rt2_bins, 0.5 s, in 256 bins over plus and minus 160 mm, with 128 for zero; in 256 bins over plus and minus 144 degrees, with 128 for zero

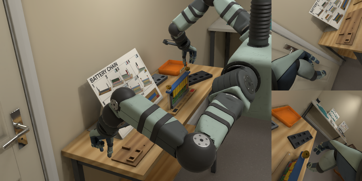R 466 -425 974, 0 0 -100, -28 -96 0, 38, tips 13 15 104, 20 65 105, 5 65 105, -9 33 55. L 413 418 993, -1 0 -100, -94 35 1, 16, tips 13 -19 105, 13 -60 105, 5 -36 62, -9 -34 55. Base. Camera -142 1116 1623, 47 -77 -43, -87 -49 -7

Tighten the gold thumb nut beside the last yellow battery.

0 96 160 155 128 128 154 135 128 128 128 128 128 128 128 128 128 128 128 128 128 128 128 128 128 128 202 128 128 128 128 128 128 128 128 128 128 128 128 128 128 128
